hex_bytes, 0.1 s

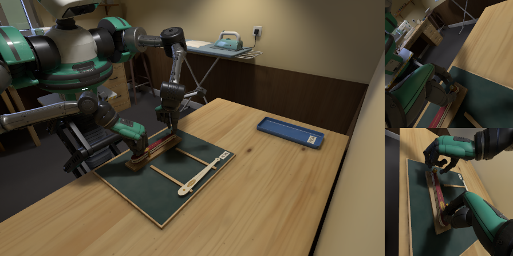R -190 444 580, 0 100 0, 98 0 19, 0, tips 15 41 124, 24 50 125, 6 50 125, -10 41 60, -21 40 55. L -79 437 713, 1 100 2, 33 1 -94, 29, tips 15 -25 124, 23 -69 126, 6 -69 125, -10 -40 66, -21 -39 60. Base. Camera 508, 0 52 85, 100 1 0

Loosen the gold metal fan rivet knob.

800800800800800800FFF8008008008008008008008008008008008008008008008008008008037F77FBB20800800800800800800800800800800800800800800800800800800
